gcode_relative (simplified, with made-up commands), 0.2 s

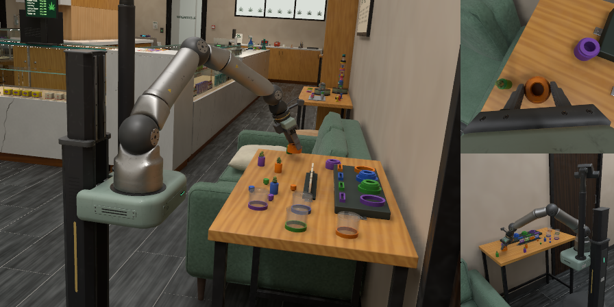R 451 574 59, 43 25 -87, 51 -86 0, 54. Base. Camera 588 -1315 488, -20 95 -25, 97 22 6

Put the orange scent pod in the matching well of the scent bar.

G91 G1 X39.5 Y-24.6 Z8.8 A-0.1 B0.0 C-3.6 S45.2
